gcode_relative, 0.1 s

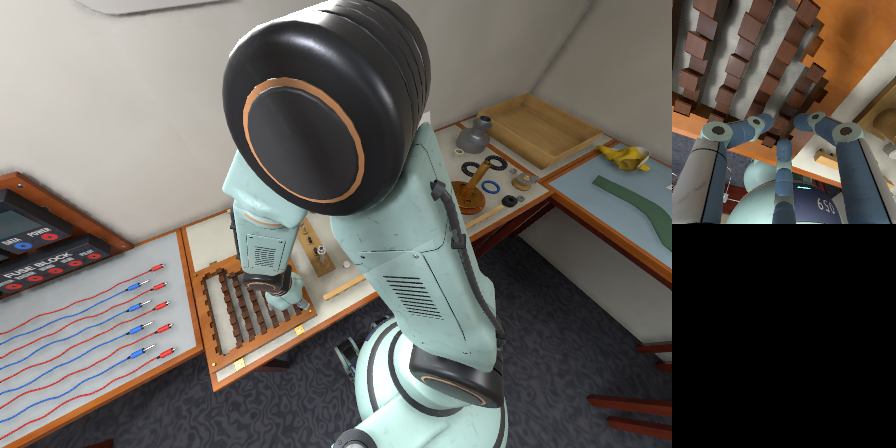R 243 199 42, 0 -6 -100, 0 -100 6, 26, tips 0 -21 146, 18 10 146, -18 11 146. Base. Camera 35 176 693, 48 -27 -83, -48 -88 0

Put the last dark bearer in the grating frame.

G91 G1 X10.2 Y-2.7 Z11.9 A0.1 B0.2 C2.0 S26.9
